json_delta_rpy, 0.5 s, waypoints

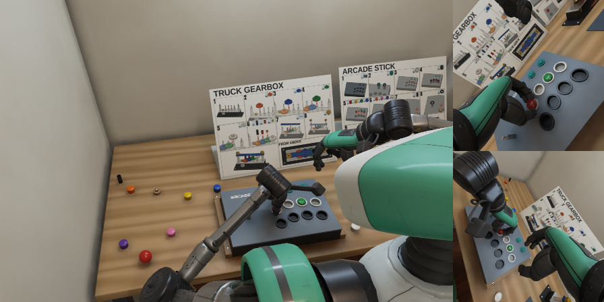R 419 -57 206, 1 0 -100, 79 61 1, 45, tips 15 17 124, 24 76 126, 6 77 125, -10 40 66, -21 39 60. L 444 69 68, 0 0 -100, -94 35 0, 19, tips 15 -29 124, 24 -64 125, 6 -63 125, -10 -43 56, -22 -42 51. Base. Camera -159 308 789, 77 -13 -63, -18 -98 -2

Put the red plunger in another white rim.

{"right": {"position": {"x": 0.3, "y": 0.1, "z": -0.1}, "thumb": {"thumb_x": 0.4, "thumb_y": -0.5, "thumb_z": 0.3}, "index": {"index_x": 0.0, "index_y": 0.2, "index_z": 0.0}, "ring": {"ring_x": -0.1, "ring_y": 0.2, "ring_z": -0.5}, "little": {"little_x": 0.3, "little_y": -0.1, "little_z": 0.1}}, "left": {"position": {"x": 3.2, "y": 5.1, "z": 20.3}, "rotation": {"roll": 0.0, "pitch": 0.1, "yaw": 0.0}, "grip": 0.42, "thumb": {"thumb_x": -0.1, "thumb_y": 9.8, "thumb_z": 0.0}, "index": {"index_x": 0.1, "index_y": -10.5, "index_z": 0.0}, "middle": {"middle_x": 0.0, "middle_y": -14.6, "middle_z": 0.6}, "ring": {"ring_x": 0.0, "ring_y": 3.0, "ring_z": 4.0}, "little": {"little_x": 0.0, "little_y": 2.0, "little_z": 5.0}}}
